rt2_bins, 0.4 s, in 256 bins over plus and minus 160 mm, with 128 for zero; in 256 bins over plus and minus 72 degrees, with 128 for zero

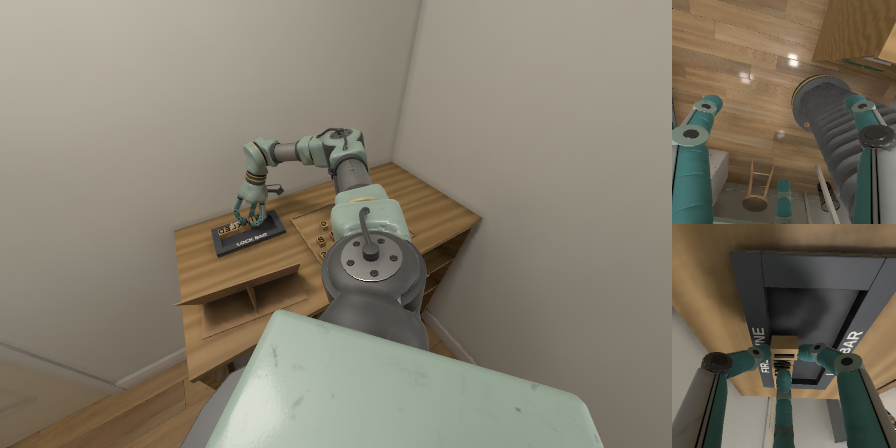R 495 -556 891, 27 24 -93, -31 94 15, 30, tips 0 -24 147, 21 13 146, -18 10 145. L 423 160 1088, 0 0 -100, 0 -100 0, 142, tips 0 82 147, 71 -41 147, -71 -41 147. Base. Head -74 43. Camera 49 -82 1413, 20 -70 -68, -96 -27 0

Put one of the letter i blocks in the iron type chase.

0 131 129 126 128 128 128 228 128 128 128 128 128 128 128 128 128 128 128 128 128 128 128 0 128 128 128 128 128 128 128 128 128 128 128 128 128 128
